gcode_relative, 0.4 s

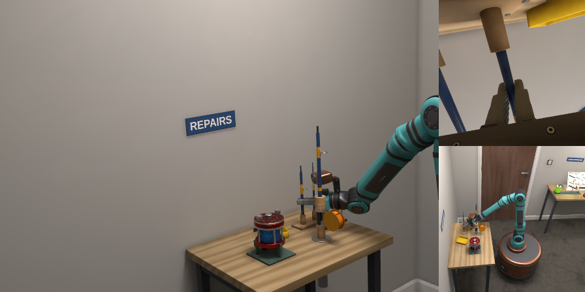R 712 128 105, 75 66 -9, -66 75 0, 10. Base. Camera -817 1087 722, 90 -37 -20, -40 -92 -8

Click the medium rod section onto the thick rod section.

G91 G1 X-6.2 Y-6.0 Z63.9 A0.6 B1.0 C2.1 S0.2
